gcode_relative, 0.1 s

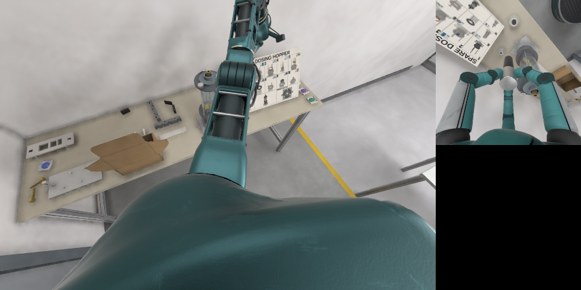R 647 -348 1181, 16 7 -98, -23 97 3, 24, tips 0 -20 152, 17 10 152, -19 11 152. Base. Head -20 62. Camera 91 -22 1607, 44 -16 -88, -34 -94 0

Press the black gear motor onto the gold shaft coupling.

G91 G1 X1.8 Y7.5 Z4.9 A-0.1 B0.6 C1.0 S9.4
M100 (index) 0.0 0.0 -1.0
